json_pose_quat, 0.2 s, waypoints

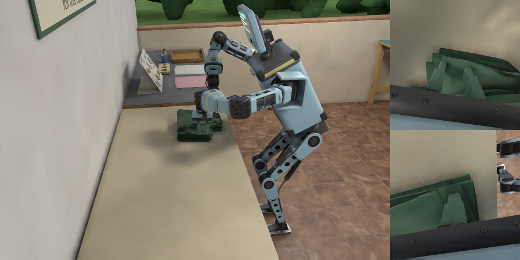R 420 -89 866, 1 0 -100, -100 -1 -1, 0. L 508 179 865, 0 0 -100, 99 -15 0, 33. Base. Camera 619 1917 1764, -3 -89 -46, -100 5 -3
{"right": {"position": [0.420, -0.089, 0.866], "rotation": [0.002, -0.709, 0.705, -0.003], "gripper": 0.000}, "left": {"position": [0.508, 0.179, 0.865], "rotation": [0.001, 0.759, 0.651, -0.003], "gripper": 0.033}, "base": [0.000, 0.000, 0.000]}

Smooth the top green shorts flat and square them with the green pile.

{"right": {"position": [0.413, -0.088, 0.863], "rotation": [0.000, -0.710, 0.705, -0.001]}, "left": {"position": [0.509, 0.180, 0.864], "rotation": [0.001, 0.759, 0.651, -0.002]}}
